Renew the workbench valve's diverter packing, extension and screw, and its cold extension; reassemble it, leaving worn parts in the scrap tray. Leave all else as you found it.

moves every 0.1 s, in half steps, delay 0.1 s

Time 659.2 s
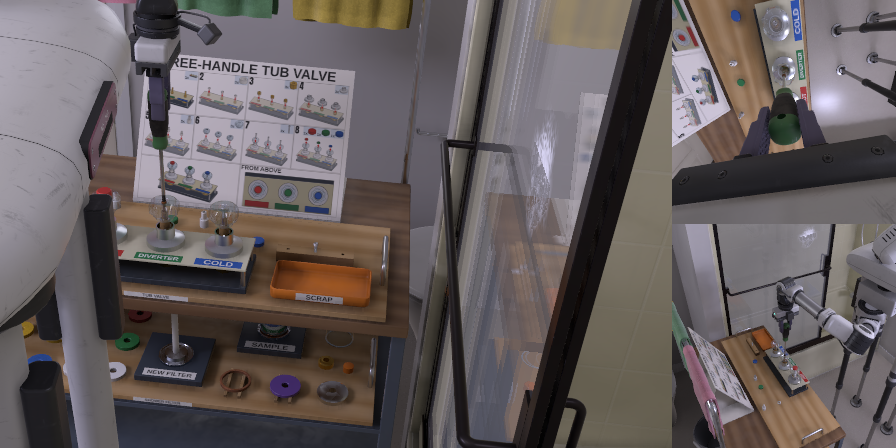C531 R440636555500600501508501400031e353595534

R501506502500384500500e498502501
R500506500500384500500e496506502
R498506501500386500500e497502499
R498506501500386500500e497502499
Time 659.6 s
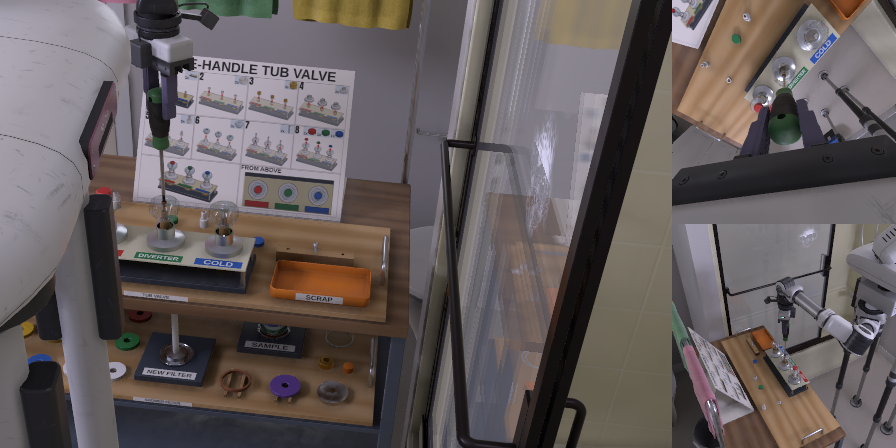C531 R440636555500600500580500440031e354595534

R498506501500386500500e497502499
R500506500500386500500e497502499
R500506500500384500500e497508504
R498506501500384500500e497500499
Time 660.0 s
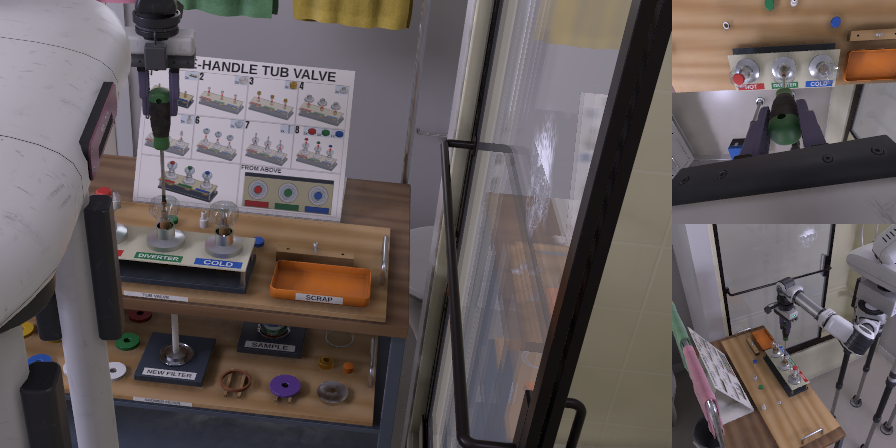C531 R440636555500600501598500520031e353595533

R498506501500394500500e498504501
R500506500500432500500
hold
hold
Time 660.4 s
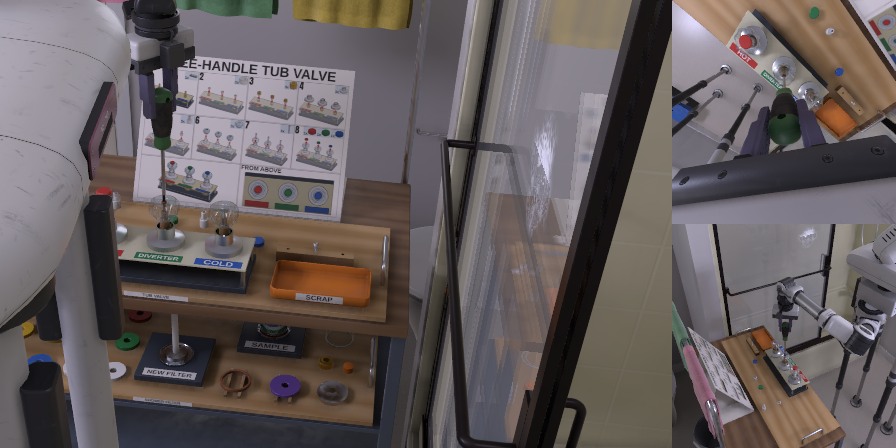C531 R439636555500600501562499579031e353595533

hold
R498496501497504499500
R498486501497514499500
R500484500500554500500
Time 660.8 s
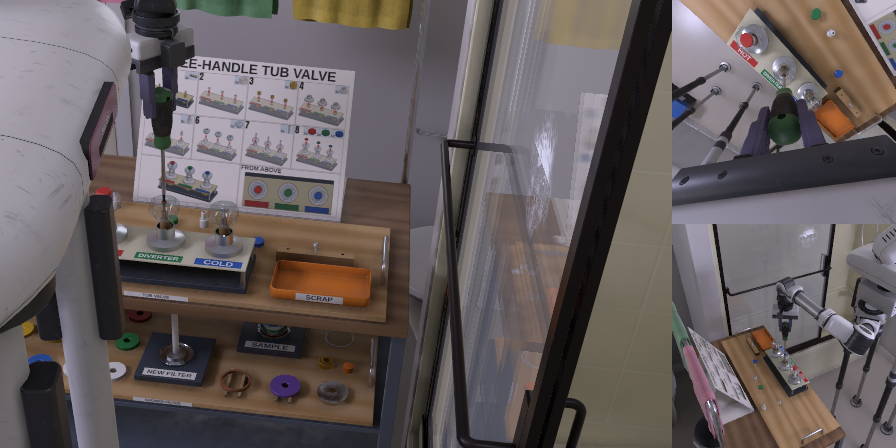C531 R439635556500600500562500578031e353595533

R502492499502594499500e508546530
R503500501500614500500e510552533
R501502502497616499500e506526517
R502500499499616498500e500500500
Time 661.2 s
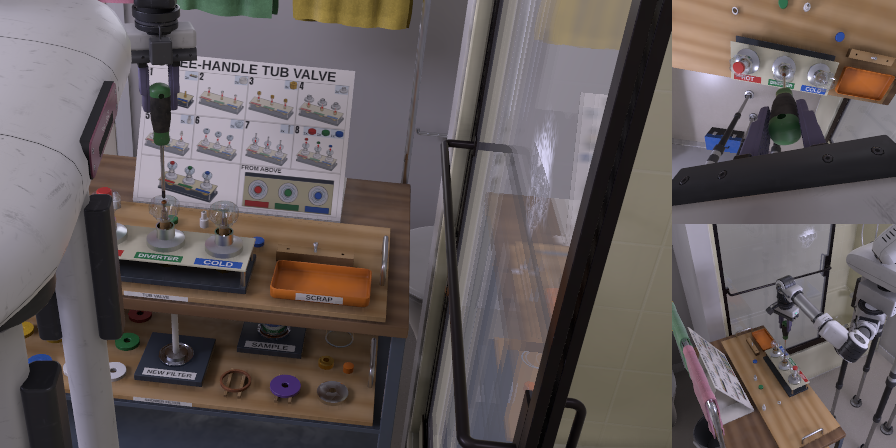C531 R440634556500600500598500521031e354602538

R502500499502616499500e500502500
R502500499500616500500e500500500
R500500500500618500500e498494496
R500500500499618498500e498502501
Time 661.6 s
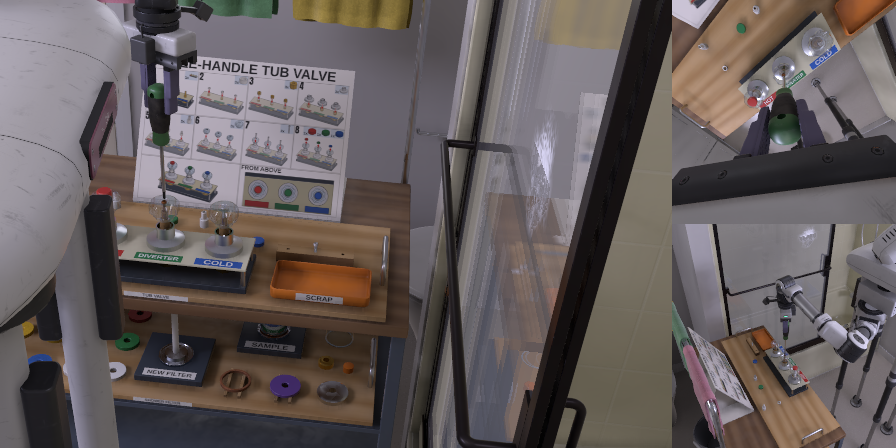C531 R440634556500600500580500439031e355603538

R501500497499616498500e500500500
R502502499500616500500e500498500
R499502498500618500500e501504502
R499500498500618500500e500500500
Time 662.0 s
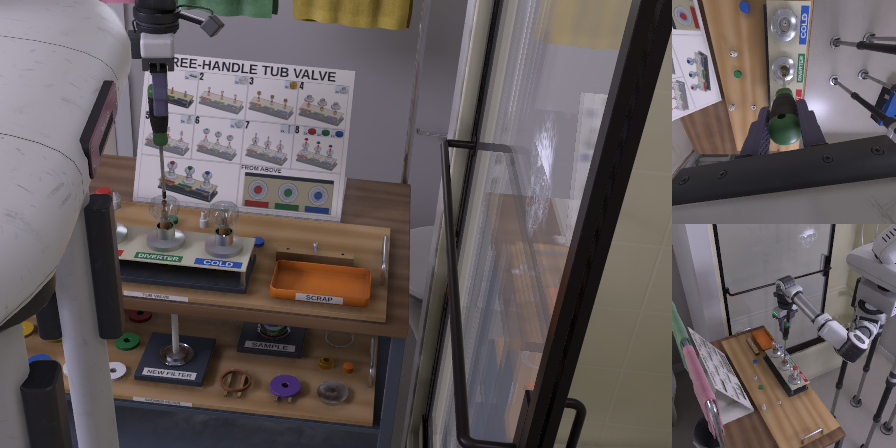C531 R440634555500600500494500400031e355603539

R499500498500616500500e499498498
R499500498500616500500e499498498
R500500500499618498500e499500498
R498500501499618498500e498504501
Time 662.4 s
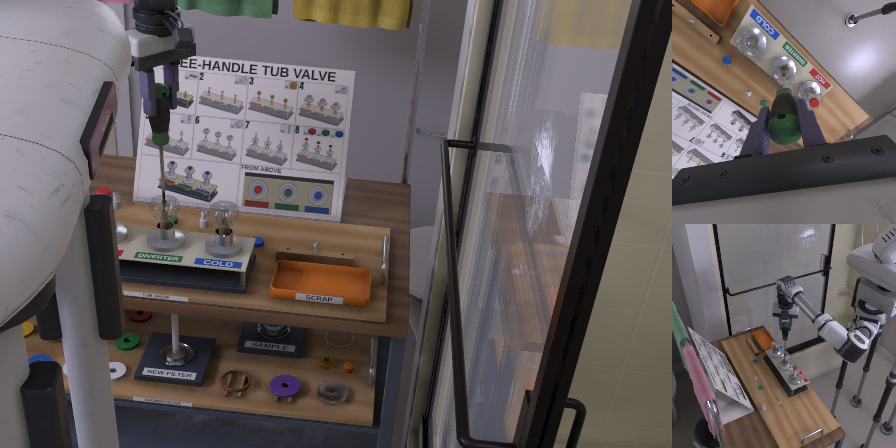C531 R440634555501600500419501441031e354603538

R498500501500616500500e500500500
R499500498500616500500e500500500
R499500498500618500500e501502502
R498500501500618500500e499496498
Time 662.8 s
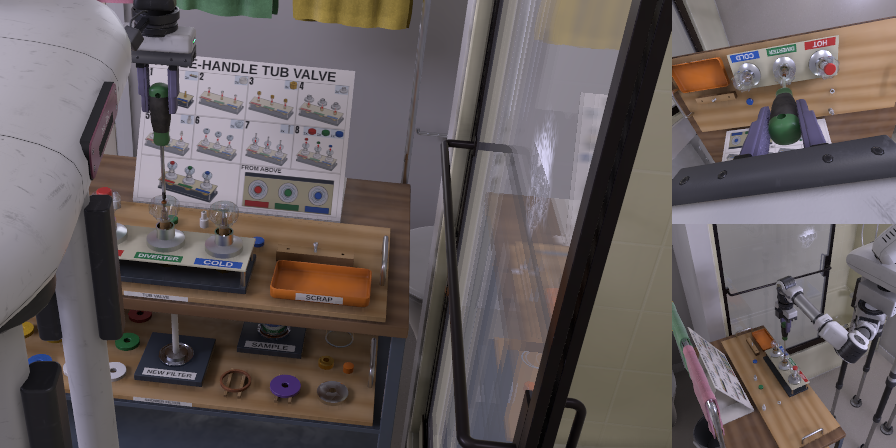C531 R440634555501600500401501512031e354603538

R498502501500610500500e502508504
R500502500500568500500
R500502500500524500500
R500506500
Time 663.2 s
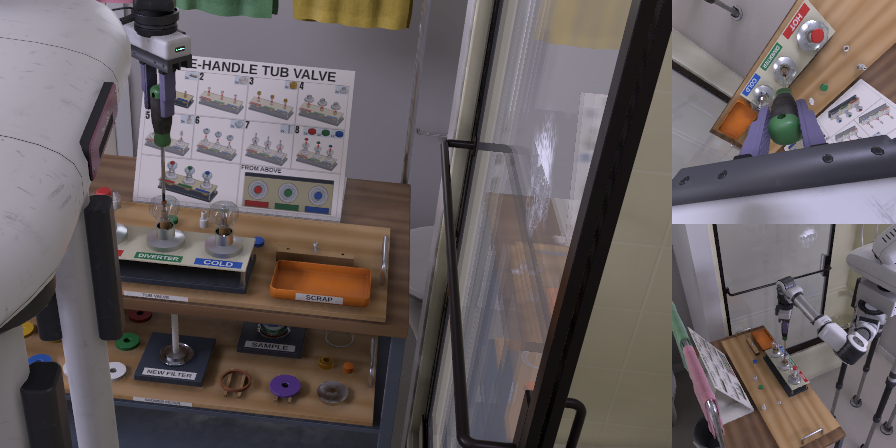C531 R439635555500600500427500569031e354605539

R500508500500494500500
R500508500500484500500
R500506500498468501500
R500508500498434501500
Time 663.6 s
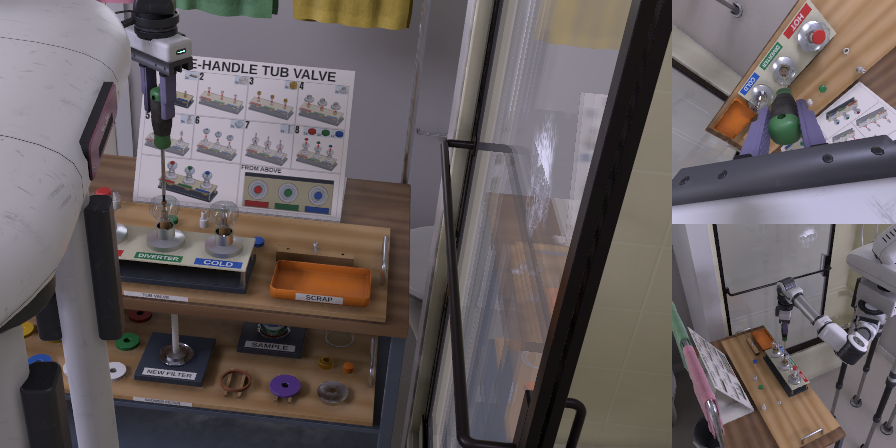C531 R439636555500600500422500563031e354605539

R502508499498402501500
R502508499498388501500e495464480
R502508499498384501500e497464479
R502508499498384501500e499482489
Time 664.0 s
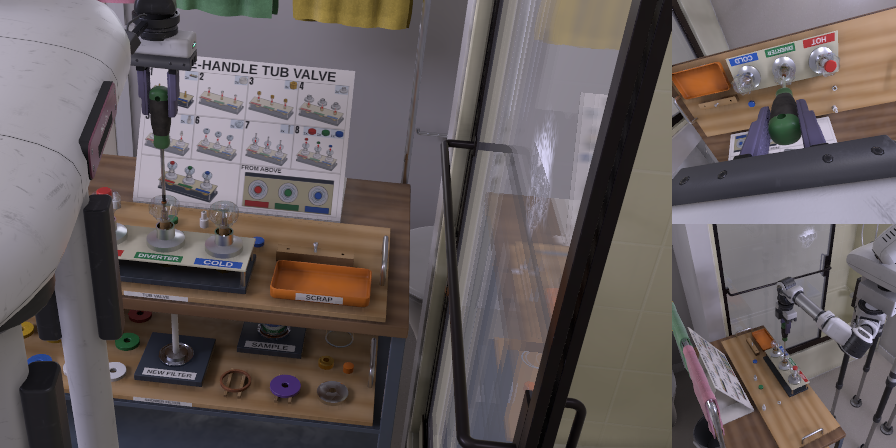C531 R440636555500600500400500497031e353598535

R502508499500384500500e500502500
R501508502498384501500e499498498
R501508502497384499500e498502501
R500508500500384500500e497508504
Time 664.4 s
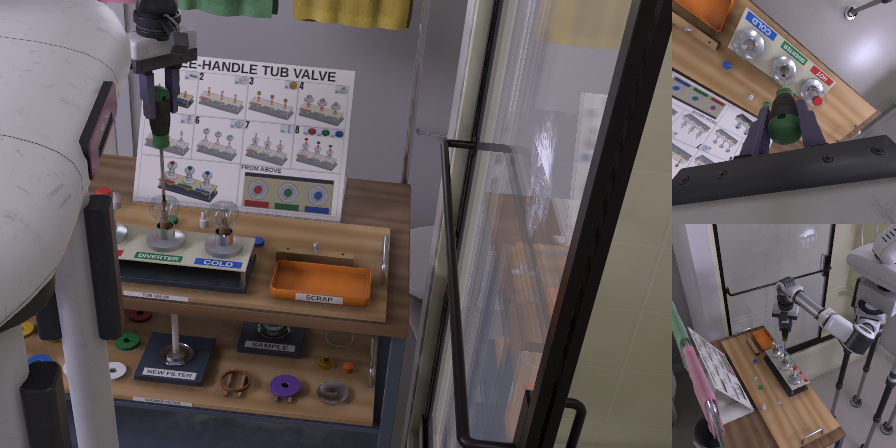C531 R440636555500600500436500423031e353594533

R500508500500384500500e498504501
R501508502498384501500e499506503
R501508502498382501500e500502500
R501508502500384500500e497500499
